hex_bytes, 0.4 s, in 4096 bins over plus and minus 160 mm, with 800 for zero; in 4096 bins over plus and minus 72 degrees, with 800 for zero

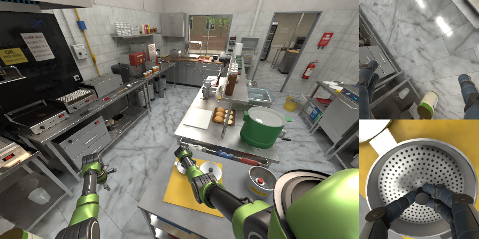R 59 924 634, 0 100 0, -64 0 -77, 6, tips 0 -10 144, 12 14 146, -12 12 146. L -472 807 463, -19 88 44, 34 48 -81, 126, tips 0 75 145, 12 -74 147, -12 -74 147. Base. Camera 1816, 0 59 81, 100 0 0

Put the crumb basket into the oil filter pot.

7F87FF7C5800800800FFF800800800800800800800800800800800800800800800000800800800800800800800800800800800800
